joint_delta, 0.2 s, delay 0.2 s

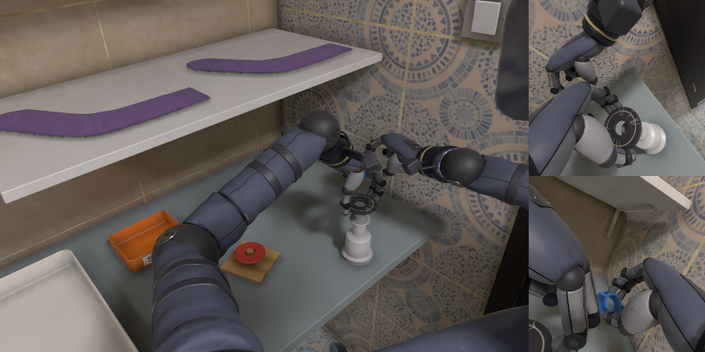R joints 68 32 -75 79 -151 21 -118, 738 -58 165, 44 46 -77, 80 19 57, 22, tips 16 27 124, 24 65 126, 6 63 125, -10 43 56, -22 42 51. L joints 70 17 -60 77 68 -70 -5, 625 -10 151, 0 -1 -100, -56 83 -1, 63, tips 15 -5 124, 24 -83 126, 6 -83 125, -10 -42 57, -21 -41 52. Torso joints 623. Base. Camera -72 189 674, 84 0 -54, -4 -100 -5

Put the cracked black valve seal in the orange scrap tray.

R503501499502503502500485t502531489i497482494m499486493r500500500l501499501 L421641559612498636507485t500492500i500503500m500504499r499499500l501500500 T497
